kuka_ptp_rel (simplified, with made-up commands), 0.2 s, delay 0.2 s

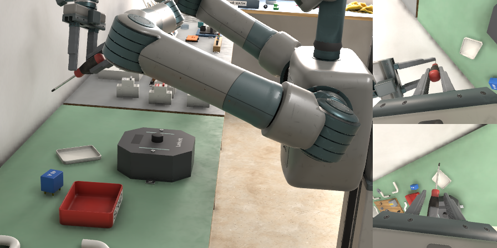R joints -64 146 78 72 -52 85 66, 690 -173 1086, -2 39 -92, -46 -82 -34, 58. L joints 111 3 -88 104 -124 85 -25, 652 -161 1105, 79 -21 -58, -40 53 -75, 29. Torso joints 588. Base. Camera 276 1380 1512, 7 -94 -34, -99 -9 5

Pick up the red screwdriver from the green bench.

R: PTP_REL {A1 0.13, A2 0.06, A3 2.43, A4 -2.41, A5 -0.68, A6 3.35, A7 -0.38}
R: GRIP(58.0)
L: PTP_REL {A1 -0.03, A2 -0.01, A3 -0.04, A4 0.04, A5 -0.06, A6 0.00, A7 0.06}
L: GRIP(0.2)
